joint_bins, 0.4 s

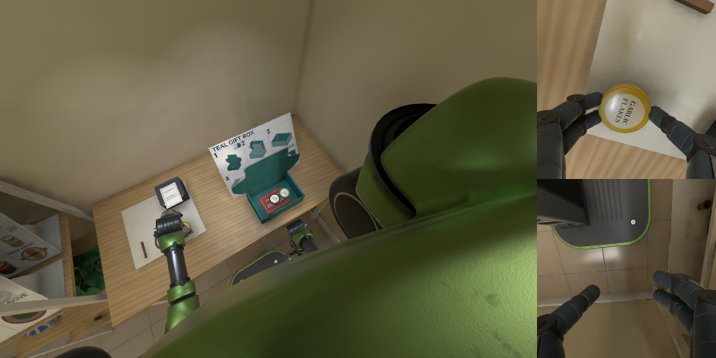R joints 5 -30 83 -3 -93 -4, 111 -230 703, 0 0 -100, 100 0 0, 60, tips 0 -39 145, 12 38 146, -12 38 146. L joints -8 -9 99 -18 -53 -152, 468 194 867, 1 0 -100, 97 25 1, 49, tips 0 32 144, 12 -34 146, -12 -34 146. Torso joints 763. Base. Camera 86 -33 1750, 40 -24 -89, -52 -86 0

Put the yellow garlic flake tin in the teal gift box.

128 128 128 128 128 128 121 128 128 128 128 128 128 128 128 128 75 122 147 109 112 152 69 128 128 128 128 128 128 128 128 128 128 128 128 128
